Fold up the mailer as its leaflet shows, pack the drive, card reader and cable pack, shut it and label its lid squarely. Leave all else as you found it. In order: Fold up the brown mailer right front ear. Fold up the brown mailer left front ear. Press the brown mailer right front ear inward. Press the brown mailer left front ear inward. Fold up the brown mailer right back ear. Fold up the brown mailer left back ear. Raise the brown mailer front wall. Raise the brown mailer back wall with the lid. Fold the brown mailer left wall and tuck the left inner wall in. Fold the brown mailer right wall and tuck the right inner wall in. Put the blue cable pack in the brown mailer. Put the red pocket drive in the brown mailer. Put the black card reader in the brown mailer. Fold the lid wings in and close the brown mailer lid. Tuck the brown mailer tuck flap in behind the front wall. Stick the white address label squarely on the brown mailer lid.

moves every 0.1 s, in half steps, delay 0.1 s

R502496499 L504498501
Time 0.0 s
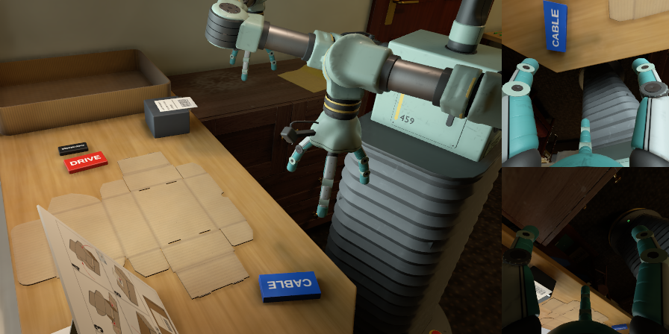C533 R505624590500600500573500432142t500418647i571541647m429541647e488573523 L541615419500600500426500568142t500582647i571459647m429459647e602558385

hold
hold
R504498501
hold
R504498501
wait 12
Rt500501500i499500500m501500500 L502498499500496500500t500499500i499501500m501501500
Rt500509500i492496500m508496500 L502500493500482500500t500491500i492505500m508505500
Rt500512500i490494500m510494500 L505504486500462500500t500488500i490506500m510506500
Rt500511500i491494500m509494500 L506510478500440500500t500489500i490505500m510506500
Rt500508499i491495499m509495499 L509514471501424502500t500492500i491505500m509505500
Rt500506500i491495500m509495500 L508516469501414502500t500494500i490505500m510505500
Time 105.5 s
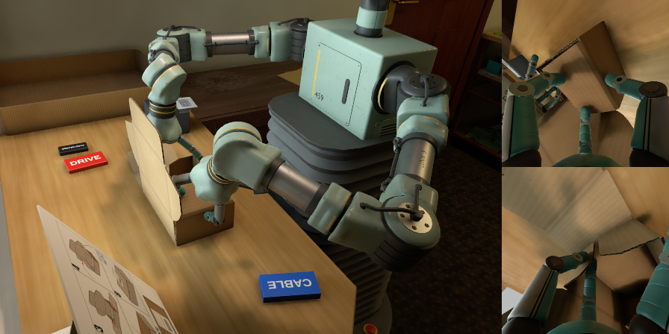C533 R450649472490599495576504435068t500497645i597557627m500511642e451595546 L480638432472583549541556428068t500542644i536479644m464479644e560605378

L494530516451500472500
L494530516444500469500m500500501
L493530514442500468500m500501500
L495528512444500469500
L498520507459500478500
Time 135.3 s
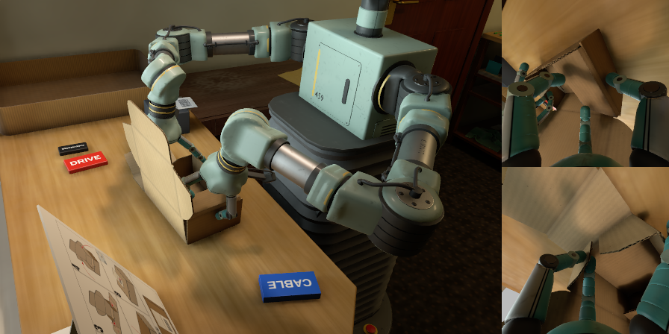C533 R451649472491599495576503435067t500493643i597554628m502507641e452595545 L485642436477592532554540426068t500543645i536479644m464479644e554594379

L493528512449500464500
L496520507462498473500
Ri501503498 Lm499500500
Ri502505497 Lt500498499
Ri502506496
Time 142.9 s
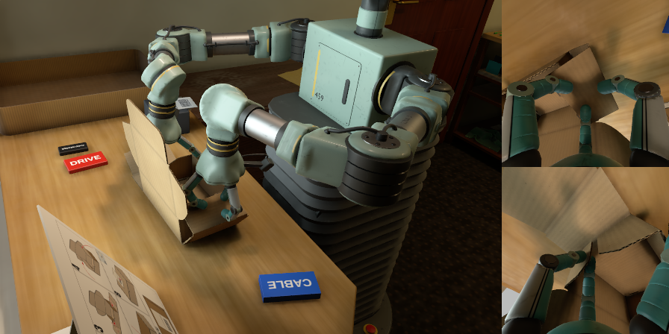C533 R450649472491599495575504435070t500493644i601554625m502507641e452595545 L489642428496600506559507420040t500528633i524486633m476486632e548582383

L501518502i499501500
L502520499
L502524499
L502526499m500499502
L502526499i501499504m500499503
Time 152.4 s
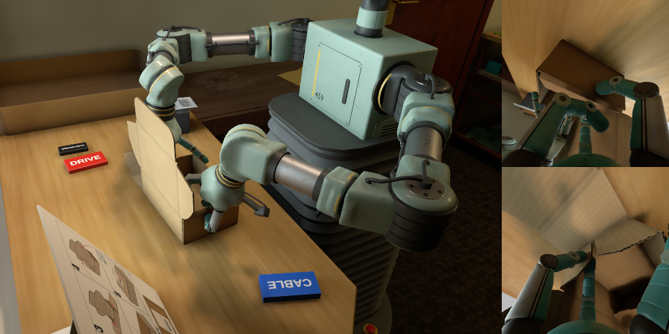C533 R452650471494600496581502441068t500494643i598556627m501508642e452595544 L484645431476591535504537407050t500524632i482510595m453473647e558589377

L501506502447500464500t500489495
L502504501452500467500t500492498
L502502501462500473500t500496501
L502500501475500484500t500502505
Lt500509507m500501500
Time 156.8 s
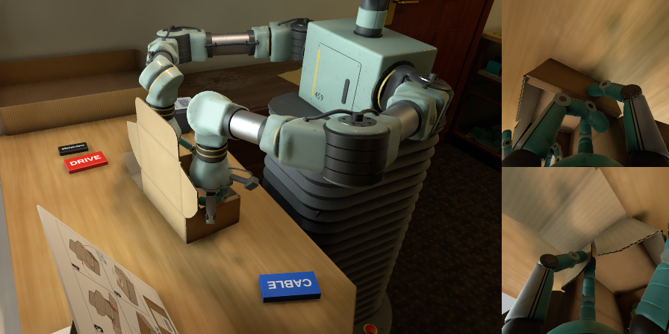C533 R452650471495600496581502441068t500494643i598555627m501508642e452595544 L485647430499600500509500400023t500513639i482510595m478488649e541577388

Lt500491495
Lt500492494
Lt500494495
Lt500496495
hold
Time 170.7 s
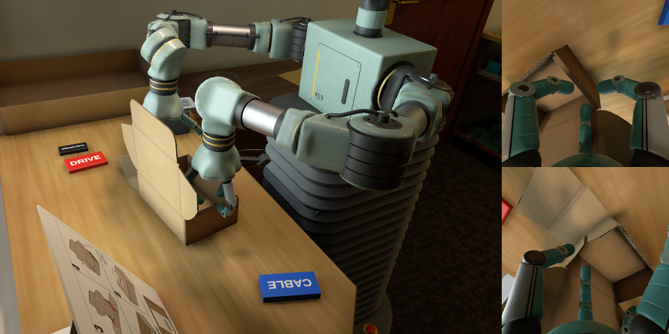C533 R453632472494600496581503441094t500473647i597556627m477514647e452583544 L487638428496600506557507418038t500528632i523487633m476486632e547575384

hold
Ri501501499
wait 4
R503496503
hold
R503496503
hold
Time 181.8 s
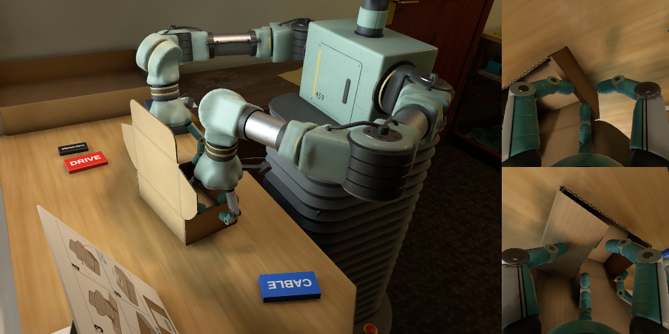C533 R462633462515597481560476424065t500462641i537521645m463521645e452592543 L488643428494600506562508422038t500527632i523486632m477486633e548579383

R419468607497500497500
R409470617492500494500t500498502 Li514494507
R406472620489500490500t500498501
R410484613482500486500t500498501 Lm488497505
R424502597476500481500
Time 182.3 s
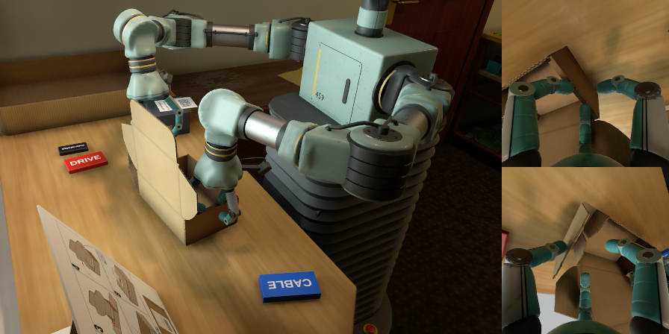C533 R445627483518596477559471425067t500459644i537521645m463521645e451589564 L488643428494600506562508422039t500527632i523486632m477486633e548579383

R449534565474500480500t500499500
R476558533474500480500
R503560497476500481500
R523546471479500483500 Li514493507
R539522452481500484500
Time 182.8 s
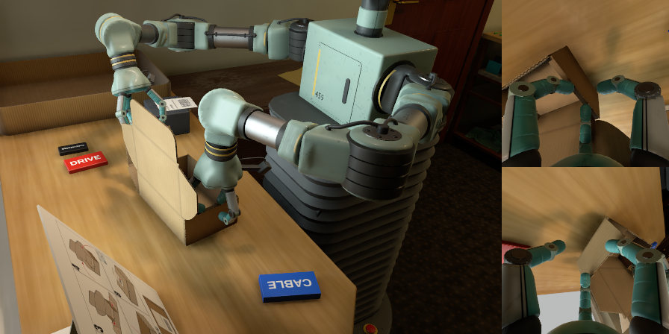C533 R438634492531587461554451432068t500458644i537521645m463521645e453600574 L488643428495600506562508422039t500527632i523487632m476487632e548579383

R548502440481500484500
R556490431482500486500e501544467 Lm490496506
R560488424482500488500
R562492423487500491500m500500499 Li515493507
R559496426
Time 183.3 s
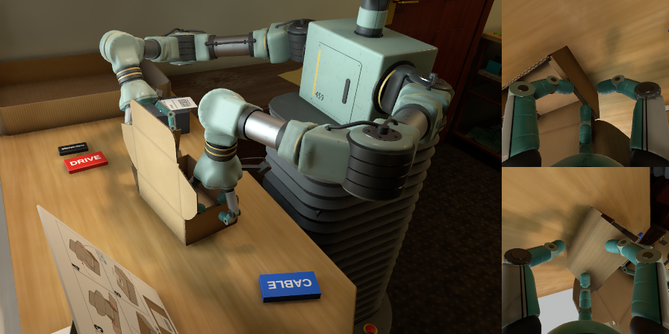C533 R448635479538578451549438439068t500458644i537521645m463521645e453608568 L488643428494600506562508422039t500528632i524487632m476486633e548579383

R551502437499500498500
R542508447504500501500
R529518463510500508500 Li514493507
R519524476516500514500
R512530484527500522500i500501500
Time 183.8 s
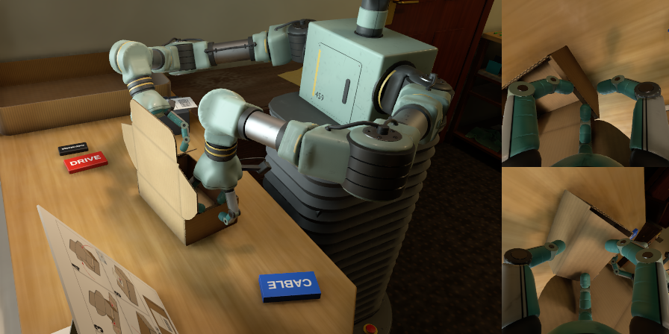C533 R457636468538579452549439438068t500458644i536520644m463521644e453609560 L488643428494600506562508422039t500528632i524486632m476486633e548579383

R511532489537500529500 Lm490496506
R511532487545500536500
R511532487550500540500m500500501
R510532489553500542500
R508530490550500539500m500500501
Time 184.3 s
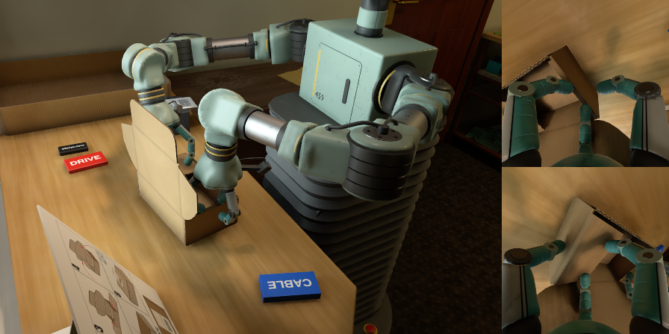C533 R458643466520595476559469426068t500458644i536521644m463521644e452599547 L488643428494600506562508422039t500528632i524486632m476486633e548579383

R505522495534500528500
R501512498519502518500 Lm491497506
hold
hold
hold
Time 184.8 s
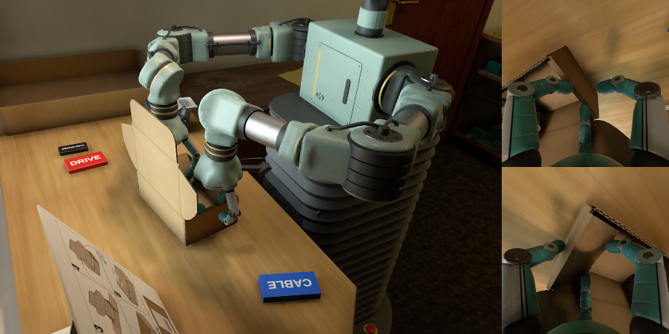C533 R459647466504600494562493422068t500458644i536521644m464521644e452594539 L488643428494600506562508422040t500528632i524486632m476486633e548579383

hold
hold
R496522501502500499500t500505494i496497494m504497494
R492542502504500501500 Lm490498505
R491552506505500503500t500503498i496497494m504497494
R490544509505500503500t500498503i496498494m504497494
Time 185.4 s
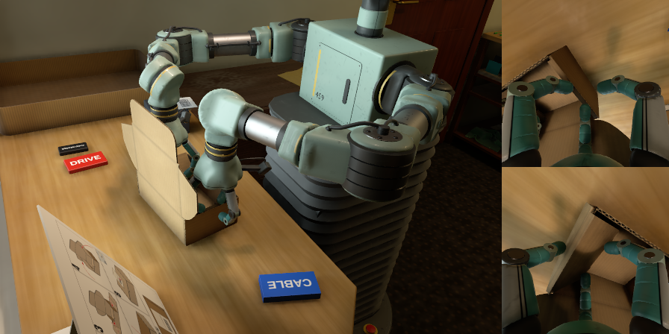C533 R458650466504600496562494422060t500461639i533519639m467519639e453596539 L488643428494600506562508422040t500528632i524486632m476486633e548579383

R490532511503500503500t500497504i496498494m504497494
R490524511i496497495m504497495
R490514511500500500500i496497497m504497497
R492506510497500497500i495497499m504497499 Li514494507
R494500508495500495500m504497500
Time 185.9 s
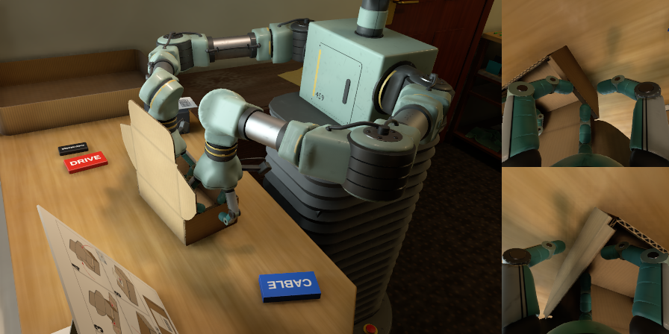C533 R456656468502600497562496422054t500458643i527516633m473516633e453599540 L488643428494600506562508422040t500528632i524486632m476486633e548579383

R495496505492500494500i496497500m504497500
R497494505492500492500i496497500m504497500 Li513494508
R497494505492500492500i496497500m505496500
R497496505492500494500i496497499m505496499
R499496504493500496500i495497499m505496499 Lm490498505
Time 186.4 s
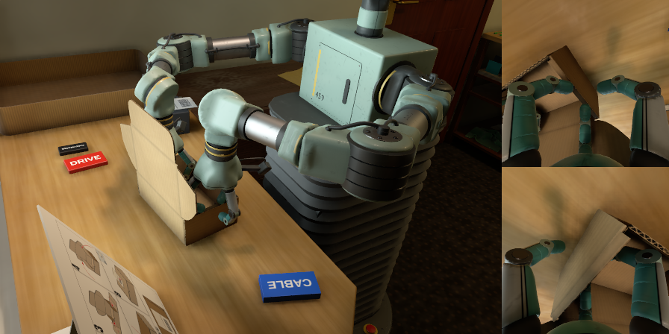C533 R455656469507599492562489422046t500458643i522513633m478514634e452600544 L488643428494600506562508422039t500528632i524486633m476486633e548579383

R499498502i495497500m505496499
R499498502i496497500m505496499
Ri496496500m505496499
Ri495496499m505496499
Ri495496499m505496499 Lm491499505
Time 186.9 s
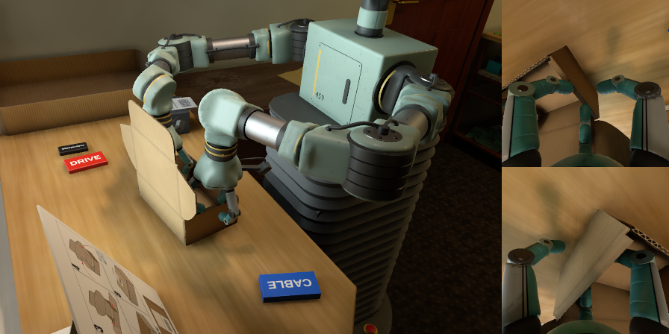C533 R455655469508599489562486423040t500458643i518511634m482511634e452601545 L488643428494600506562508422039t500528632i524486633m476486633e548579383

Ri495496499m505496499
Ri495496499m505496499
Ri495495499m506495499
Ri495495498
R499500502502500501500i494495498m506495498
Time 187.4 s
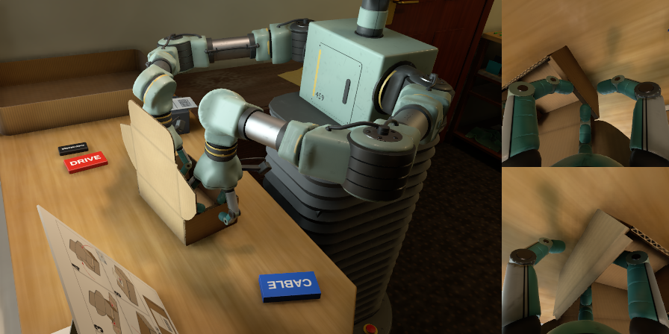C533 R455655468508599489562486423033t500458643i513509634m487509635e452601545 L488643428494600506562509422039t500528632i524486633m476486633e548579383

R502500499507500504500i494495498m506495498
R503498497512500507500m506495498
R501498498510500508500i495495498m506495498
Ri495495498m506495498 L504522501
Rt500502500m504496498
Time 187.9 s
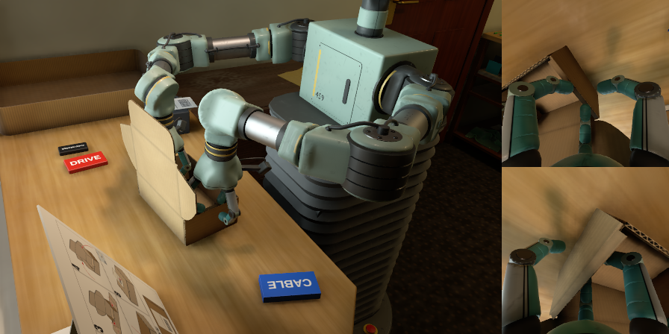C533 R456655468505600494562492422025t500459643i508506634m493506634e452599542 L488643428494600506562509422039t500528632i524486633m476486633e548579383

Rt500520491i488491489m512491488
Rt500530478i479487478m521486477
Rt500534472i472483469m527483468 Lm491499504
Rt500524480m528484470
Rt500519486i473488474m528488473
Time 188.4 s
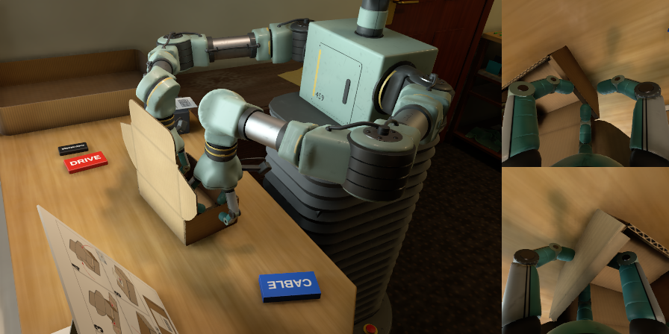C533 R455656469505600495562493422006t500477632i505499630m495499630e452599542 L488643428495600506562508422039t500528632i524487632m476487633e548579383

Rt500519486i472488473
Rm528488471
Ri472489471 Li514492507
Rt500519484 Lm492497504
Li514491507
Lm492497505
Rt500519486i474489473m526489472 Lm492497505
R501500502503500503500t500513491i486495485m515495485 Lm492497505
R497502505505500505500t500503497i507507497m494507497
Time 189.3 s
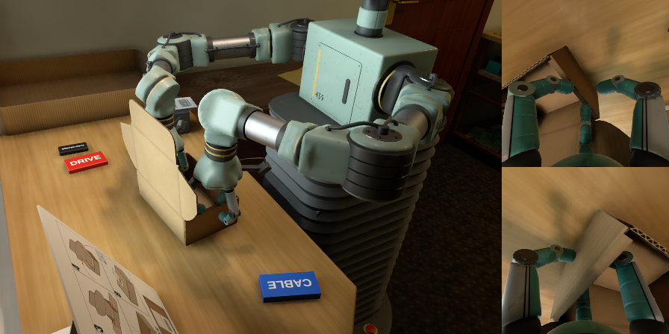C533 R456656468504600495562493422006t500477633i505498632m495498632e452599542 L488643428495600506562508422039t500528632i524487632m476487632e548579383

R496504507510500508500t500496500i519514500m481514500 Li513491508m492497505
R494498508510500508500t500494501i519514502m481514502
R495484505t500493502i516511503m484511503 Lm492497505
R497466505t500497500i509507502m490507501
R499446502t500500499i506505501m494505500
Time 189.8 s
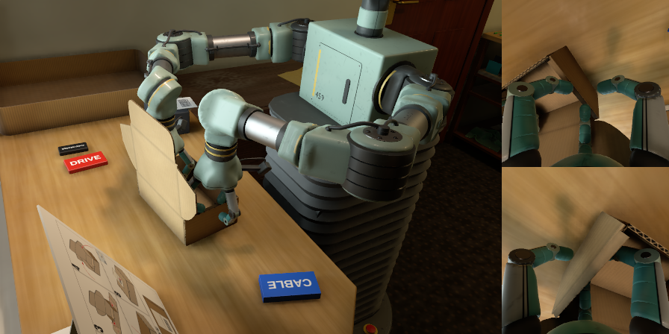C533 R455654470500600500562500422040t500471634i524514633m476514633e452596540 L488643427494600506562508422040t500528632i524485632m476485633e548579383

R501432502m496503500
R501424502i502501500m498501500 Lm492498505
R497430505i500499500 Li513493508
R488448518495500495500i499498500m502498500
R480472526489500490500t500504498i497497498m504497498
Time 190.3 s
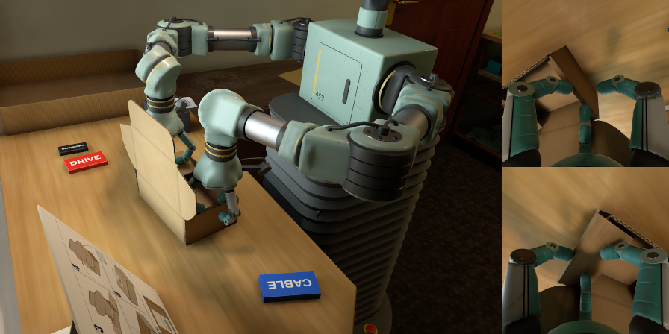C533 R454641470501600499562499422045t500472633i527516633m473516633e452587541 L488643427494600506562508422040t500528632i524485633m476485633e548579383

R481496524t500509496i489493494m512493494 Lm492499505
R490514515t500514493i481489489m518489489
R495522505t500497502i500500502m500500502 Li513493508
R501522502
R500520500m488507508 Lm493498505
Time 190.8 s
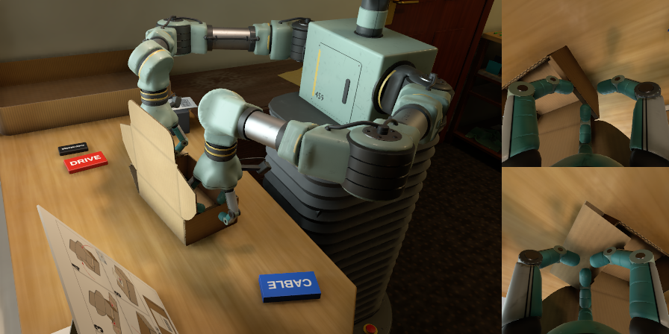C533 R452643473504600495562493422032t500475632i521512631m480512631e451590546 L488643428494600506562508422040t500528632i524486633m476486633e548579383

R500520500t500496501m494503503
R500520500i504503502
R500524500500500500500i505503503 Lm493499504
R500526500m495502503
R501528502i506503504m494503504
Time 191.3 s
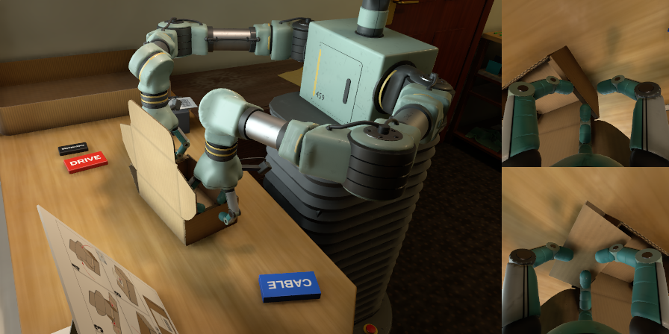C533 R452644473504600494562492422035t500472632i522512630m479512630e451591546 L488643428494600506562508422040t500528632i524486633m476486633e548579383

Ri506504505m493503505 Li513493507
R502526501t500500501i506504506
R502520499i507504507m492503506
R502518499m491503506 Lm494499504
R502516499i508504508m490504507
Rt500500501
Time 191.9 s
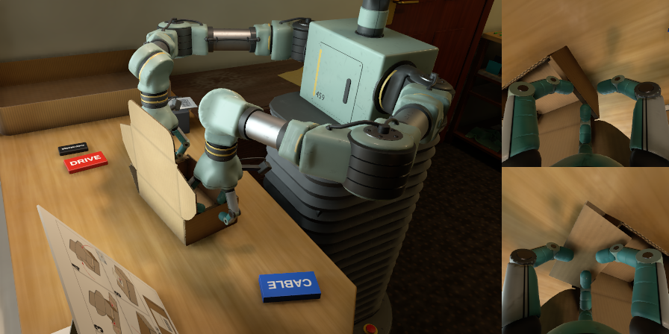C533 R452644473505600494562492422035t500473632i522513630m479513630e451591546 L488643428494600506562508422039t500528632i524486633m476486633e548579383

Ri509505508m489504507 Li514493507
Ri510505508m489504507
hold
Ri511506508m489504507
R502518499t500495500i516509507m484507506 Lm494499503
R502506499t500492505i528515515m472514514
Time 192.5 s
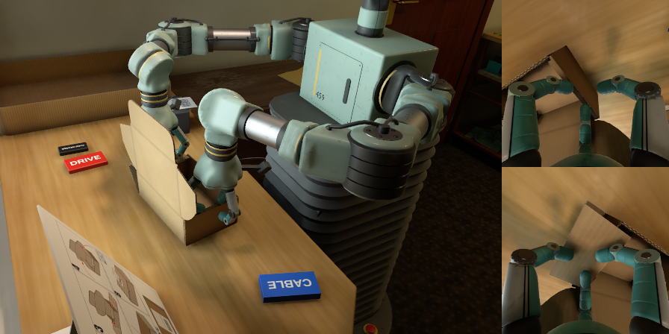C533 R452643473505600493562492422037t500472633i522513632m478513632e451591547 L488643428494600506562508422039t500528632i524486633m476486633e548579383

R502490499t500484513i535519517m465518517
R504470501 Li513493507
R505460503502498499500
R498454507497494497500m490505501
R490444515484486496500i502501500m505498500
